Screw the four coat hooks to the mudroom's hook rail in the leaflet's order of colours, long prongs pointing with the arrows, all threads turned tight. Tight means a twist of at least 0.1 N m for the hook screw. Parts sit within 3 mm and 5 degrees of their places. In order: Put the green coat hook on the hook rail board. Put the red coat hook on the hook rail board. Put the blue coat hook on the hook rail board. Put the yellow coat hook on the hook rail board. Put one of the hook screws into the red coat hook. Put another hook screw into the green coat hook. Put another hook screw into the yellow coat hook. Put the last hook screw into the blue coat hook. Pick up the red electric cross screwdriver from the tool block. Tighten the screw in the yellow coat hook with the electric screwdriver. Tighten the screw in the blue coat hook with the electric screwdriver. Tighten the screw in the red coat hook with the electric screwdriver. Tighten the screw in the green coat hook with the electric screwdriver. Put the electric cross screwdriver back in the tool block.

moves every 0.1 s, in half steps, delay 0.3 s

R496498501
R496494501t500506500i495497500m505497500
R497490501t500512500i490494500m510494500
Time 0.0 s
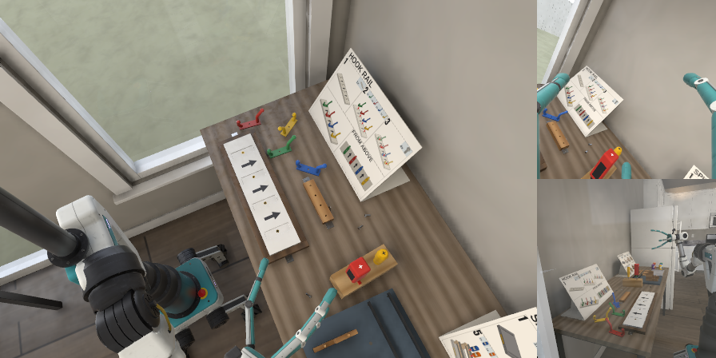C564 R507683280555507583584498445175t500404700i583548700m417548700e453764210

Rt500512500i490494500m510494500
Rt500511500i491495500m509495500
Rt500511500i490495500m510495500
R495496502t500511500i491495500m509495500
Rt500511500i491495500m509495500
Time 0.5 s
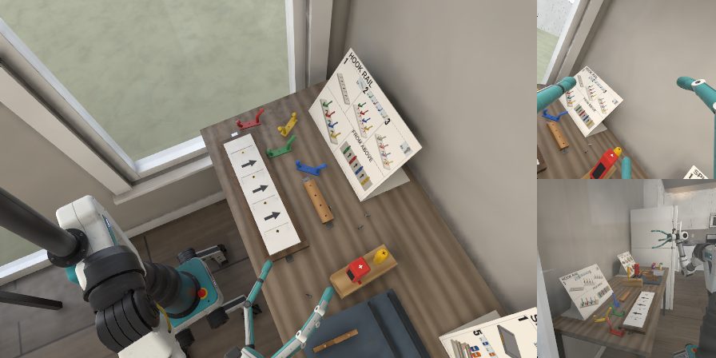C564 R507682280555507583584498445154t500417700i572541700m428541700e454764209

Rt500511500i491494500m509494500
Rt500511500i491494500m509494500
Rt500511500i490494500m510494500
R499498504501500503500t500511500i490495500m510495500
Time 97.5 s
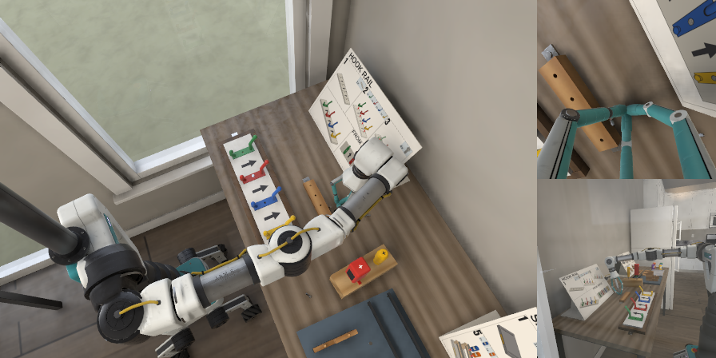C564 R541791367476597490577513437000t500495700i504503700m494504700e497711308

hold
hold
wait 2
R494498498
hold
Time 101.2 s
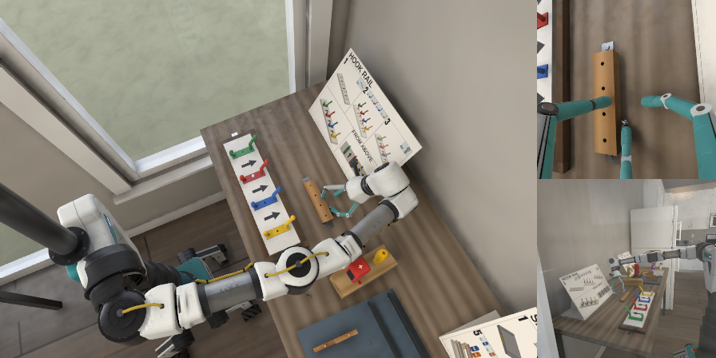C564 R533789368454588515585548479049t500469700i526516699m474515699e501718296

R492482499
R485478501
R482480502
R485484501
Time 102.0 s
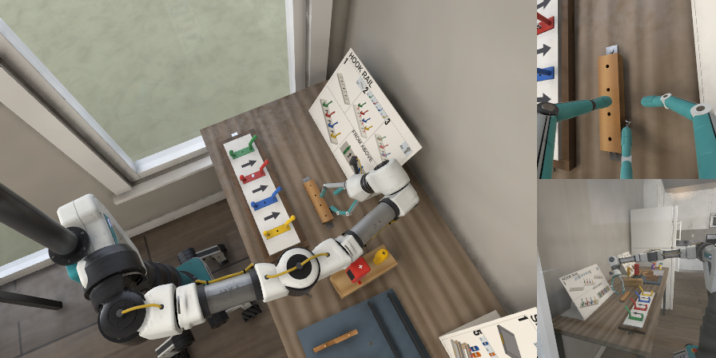C564 R533786368454588515585548479049t500469700i526516699m473516699e501716295

hold
R492506497500498500500
R491516497
R491520497
R494516498
hold
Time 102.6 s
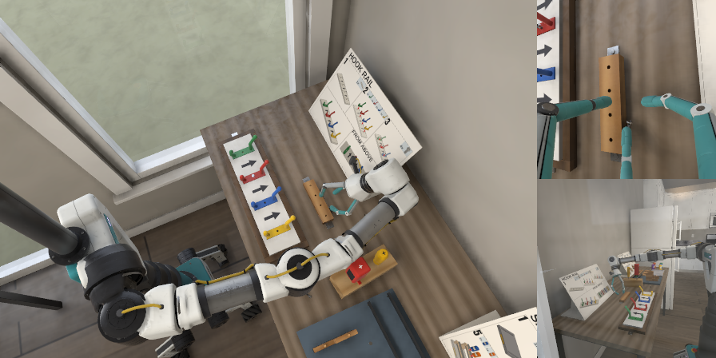C564 R532786368454588514585548480049t500469700i526516699m473516699e501716295

R496504501m500500501
hold
R497504501
R497502501m499502501
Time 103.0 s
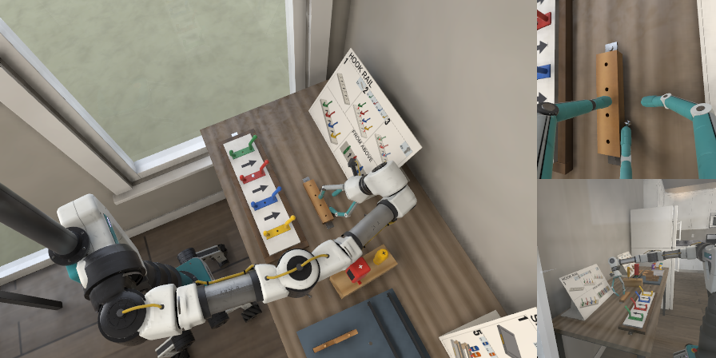C564 R532789368454588514585548480048t500469700i526516699m474514699e501718295

R499502502m499503501
R501502503
R504504501m499505502
R504502499
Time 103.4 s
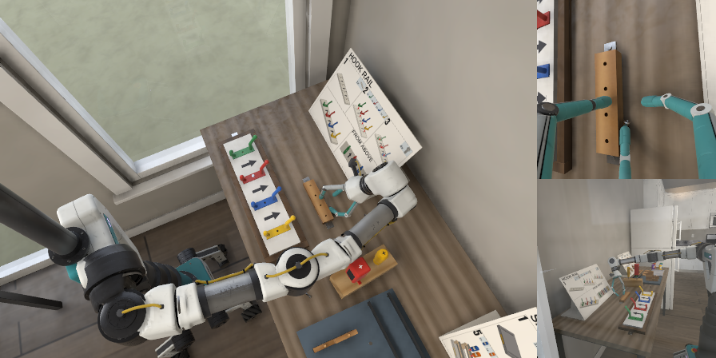C564 R532789368454588514585548480048t500469700i526516699m474513699e501718296

R503502499
R500496500m500501500
R498490499
R494480500
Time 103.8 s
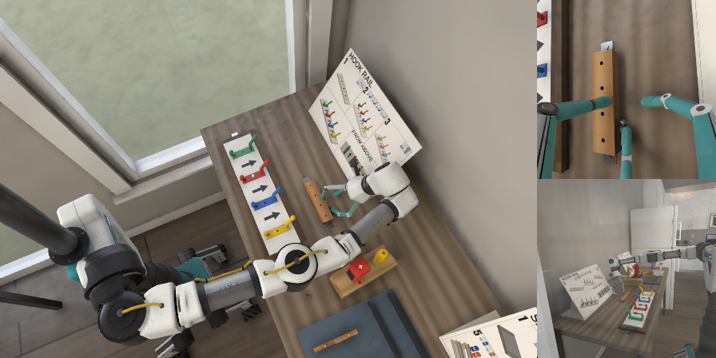C564 R534790368454588514585548480049t500469700i526516699m473515700e500718298

R487474500
R483476500m500499499
R485484501
hold
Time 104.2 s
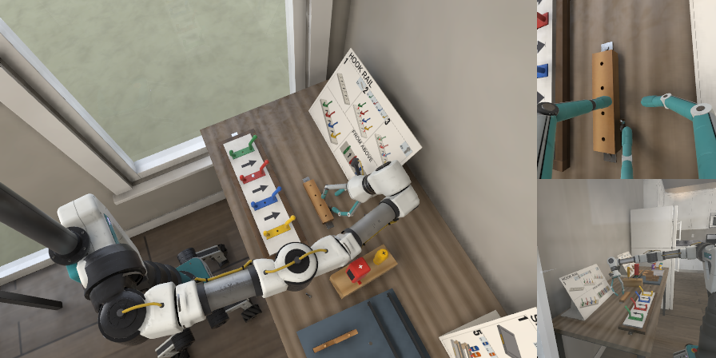C564 R534788368454588514585548480049t500469700i526516699m473516700e500718298

hold
hold
hold
R497484501498502499500
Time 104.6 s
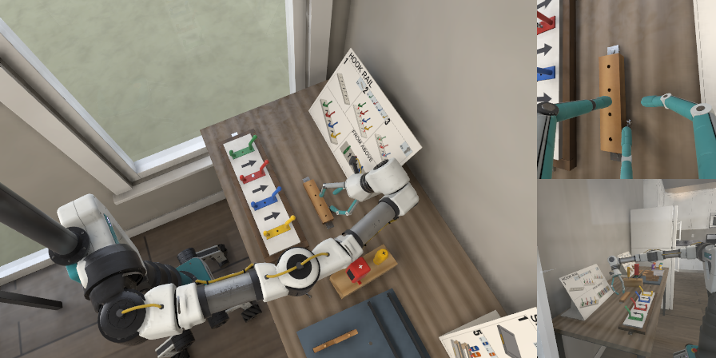C564 R532786369454588514585548480049t500469700i526516699m474515699e501716295

R499474502494506498500
R499470502478518490500
R496478499459530483500
R494484498447540475500
R492490497442544471500
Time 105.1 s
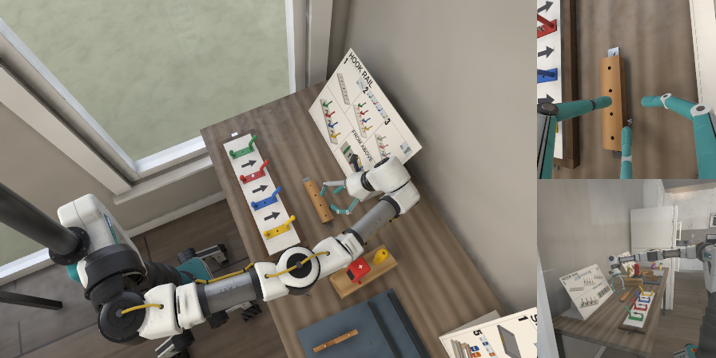C564 R533783369455588513585547477049t500469700i526516699m474515699e501715296

R493492495444546467500e484458545
R491494495447546464500
R493494495450546461500
R491496495452546457500
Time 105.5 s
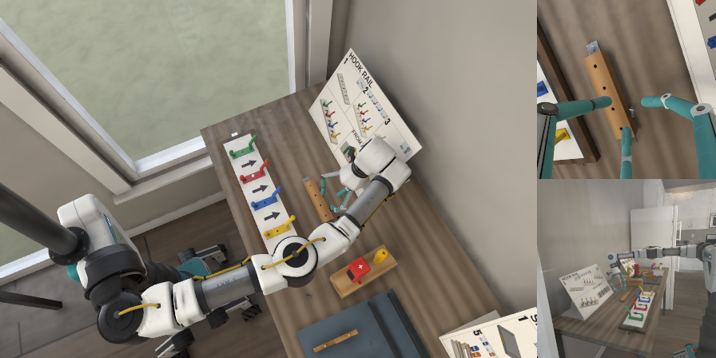C564 R533782367471595491579518442049t500469700i526516699m474515699e500707302

R493496495455546454500
R491500495459544454500
R492512493469534463500
R490528492479522475500
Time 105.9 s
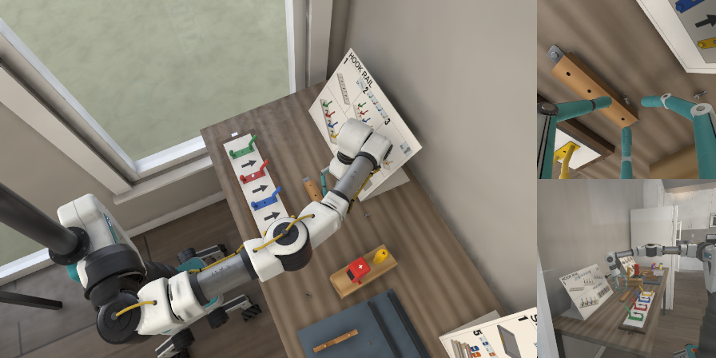C564 R534781364487595470562484423049t500469700i526516699m474516699e497702308

R493536491490510488500
R493532491496504494500
R495522490
R496514492
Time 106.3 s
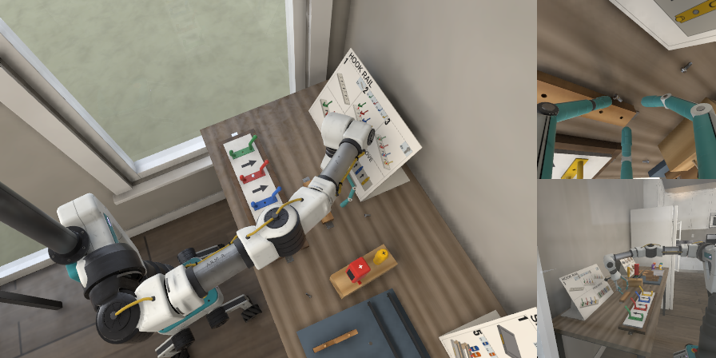C564 R534784362499589455541459418049t500469700i526516699m474515699e493702316

R497506490
R500502489
R501498485
R504498484
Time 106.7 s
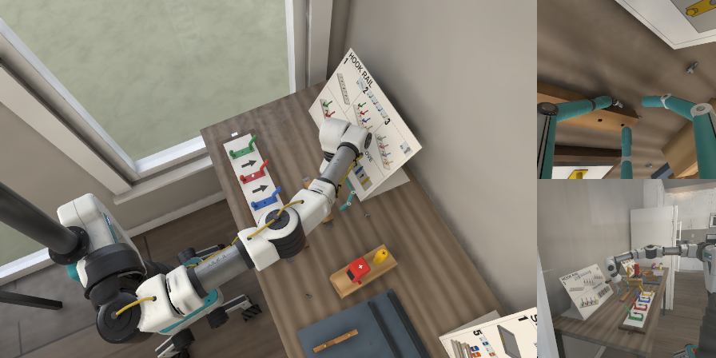C564 R534788361500589454539458418049t500469700i526516699m474515699e494704316

R504498482
R505498481
R506498479
R506498479
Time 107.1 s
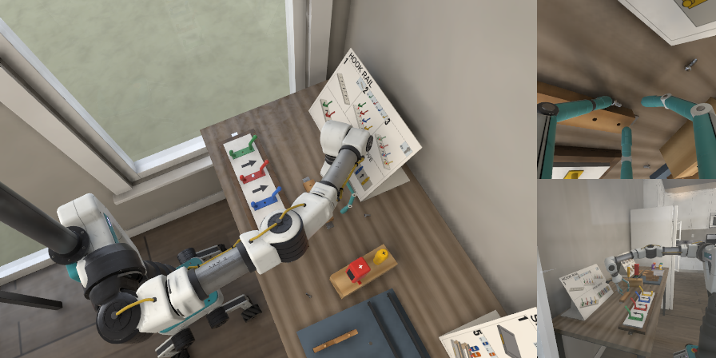C564 R534788358500589454539458418049t500470700i526516699m474515699e495703313

R506498477
R506498477t500500499
R506498477
R506498479
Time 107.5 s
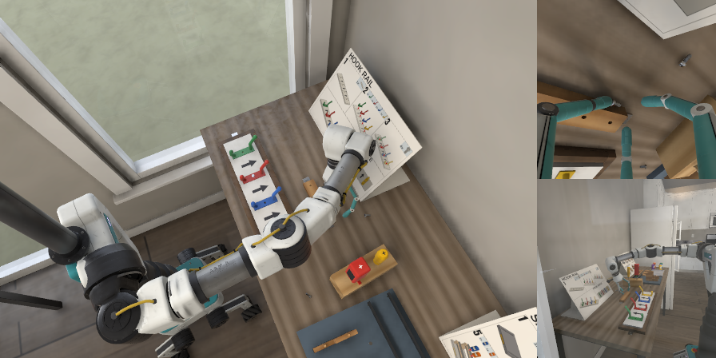C564 R536788355500589454539458418049t500470700i526516699m474515699e497703310

R505498481
R502498484
R503496486t500500501
R502496488
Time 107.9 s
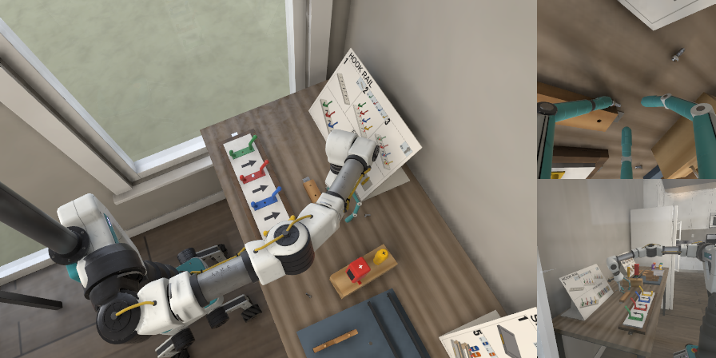C564 R537789351500589454539458418048t500470699i526516699m474515699e498702306

hold
hold
R496498499
hold
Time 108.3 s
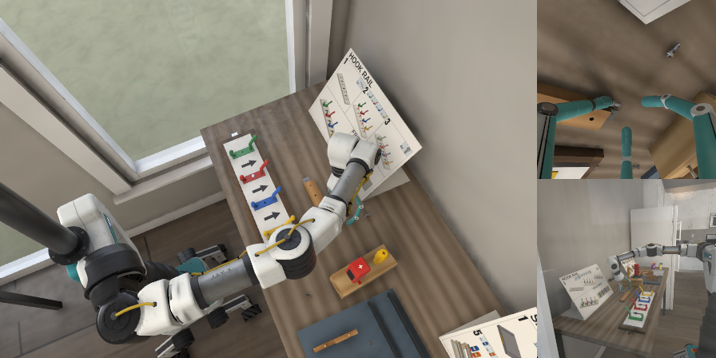C564 R538789348500589454539458418048t500470700i526516699m474515699e499702304

hold
hold
hold
R498498499t500499500
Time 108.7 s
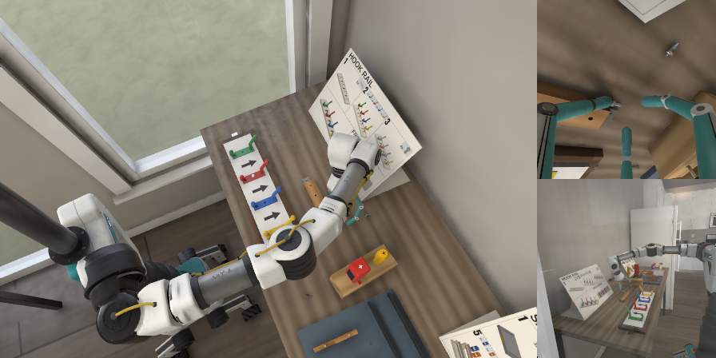C564 R538789348500589454539458418048t500470700i526516699m474515699e499702303

hold
hold
R497500501
hold
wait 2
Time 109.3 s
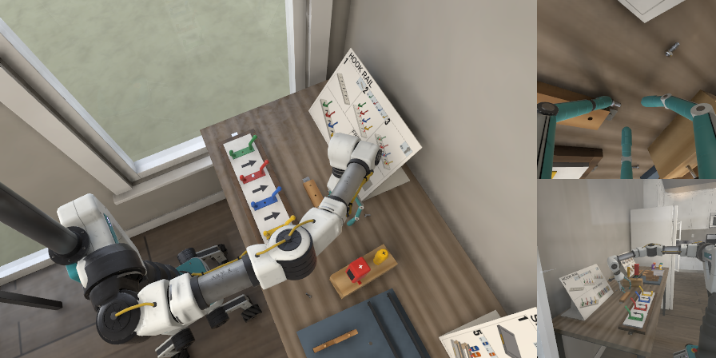C564 R539788348500589454539458418049t500469699i526516699m474515699e499702303

R498498499
R497496501t500505500i496497500m504497500
R499490502t500511500i491494500m509495500
R499482504504504499500i490494500m510494500
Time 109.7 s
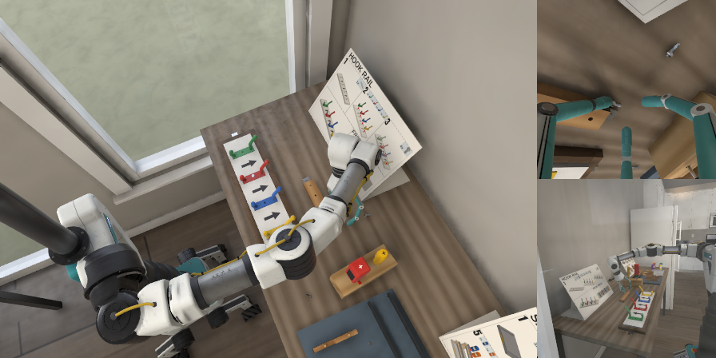C564 R539789348500589454540458418048t500470699i526516699m474515699e499702304

R496474505515508501500t500504499i494497499m505497499
R495472502525516502500t500501500i499500500m501500500
R496472499535522504500t500501500i498499500m502499500
R497472497540526506500t500507499i492495498m508495498
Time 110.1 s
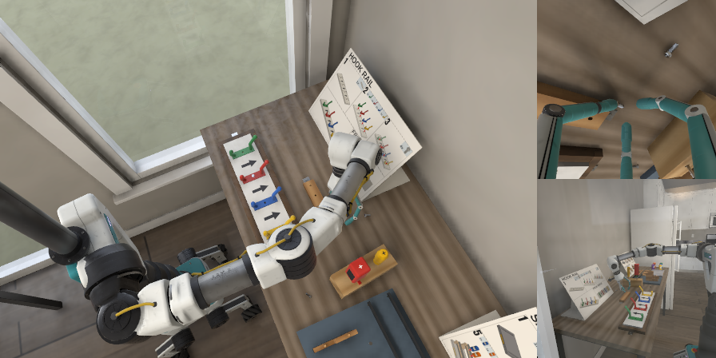C564 R539788349500589454539458418029t500480699i518511699m481511699e499701304

R495472496543528509500t500500501i499499500m500499500
R494476498539526510500t500499501i502501501m498501501
R494480498533522510500t500497501
R496486501523514506500
